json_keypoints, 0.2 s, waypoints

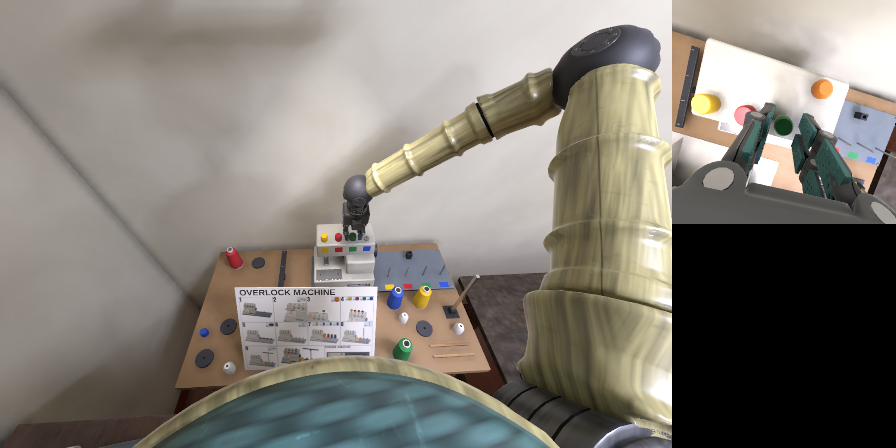R 699 -212 263, 21 -4 -98, -17 -98 0, 34. Base. Head -13 46. Camera 130 -19 922, 68 -16 -72, -22 -97 0
{"arm": {"points": [674.4, -208.1, 380.4, 704.1, -185.8, 263.2, 694.8, -239.0, 263.1]}, "base": [0.0, 0.0, 0.000], "head": [-0.226, 0.800]}

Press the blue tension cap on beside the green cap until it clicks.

{"arm": {"points": [656.2, -195.3, 399.1, 685.6, -172.8, 281.8, 676.8, -226.1, 281.8]}, "head": [-0.212, 0.801]}
